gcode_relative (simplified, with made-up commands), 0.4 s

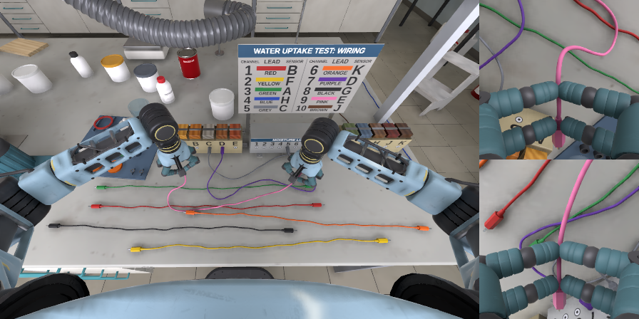R 431 -199 83, 6 -5 -100, 64 77 0, 0, tips 19 -6 109, 19 7 109, -19 9 109, -19 -8 109. L 444 188 115, 7 4 -100, -46 89 0, 0, tips 19 6 110, 19 -7 110, -19 -10 108, -19 9 108. Base. Head 0 56. Camera 125 0 643, 55 0 -83, 0 -100 0

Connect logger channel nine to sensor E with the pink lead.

T1 G91 G1 X12.8 Y-39.8 Z-1.6 A-0.1 B0.1 C13.5 S0.0
T1 M100 (ring) 0.0 1.0 0.0
T2 G91 G1 X12.4 Y-75.7 Z-1.3 A0.0 B-0.3 C-11.6 S0.0
T2 M100 (thumb) 0.0 -1.8 -0.6
T2 M100 (index) 0.0 1.8 -0.6
T2 M100 (middle) 0.0 2.5 -0.8
T2 M100 (ring) 0.0 -1.7 -0.9
